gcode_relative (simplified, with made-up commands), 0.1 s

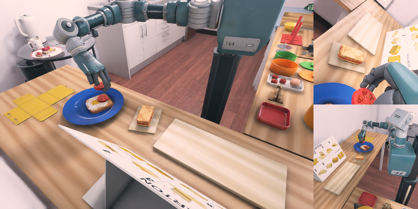R 401 -490 136, 1 1 -100, 31 95 2, 40, tips 16 19 124, 24 74 126, 6 75 125, -10 40 65, -22 39 59. Base. Camera 859 -97 498, -73 -25 -64, -31 95 -2

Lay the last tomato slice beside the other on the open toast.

G91 G1 X1.4 Y-18.0 Z-11.8 A-0.1 B0.0 C-3.2 S38.5
